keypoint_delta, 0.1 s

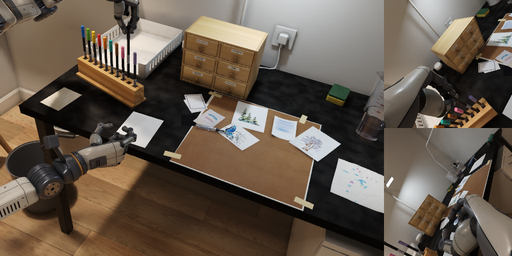R -125 584 680, 14 -4 99, 99 0 -14, 11, tips 18 29 107, 17 65 108, 6 44 74, -10 40 66, -22 39 59. L -143 458 974, 5 100 3, -73 6 -68, 0, tips 15 -38 124, 24 -54 125, 6 -50 125, -11 -43 56, -22 -41 51. Camera 712, 7 64 76, 99 -11 0

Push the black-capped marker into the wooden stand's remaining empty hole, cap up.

R500500500496500500505500499t500500500i500500500m500500500r500500500l500500499 L498511500502499500502499500t502493498i498507497m500502499r500500500l501501501
